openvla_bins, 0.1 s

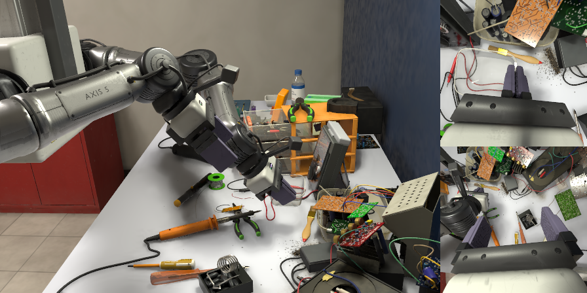R 5 3 726, 67 67 31, 4 39 -92, 94. L 151 113 944, 69 65 32, -18 58 -79, 3. Base. Camera 1322, -7 -92 -39

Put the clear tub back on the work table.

128 128 128 128 128 128 255 129 132 130 128 128 128 0 128 128 128
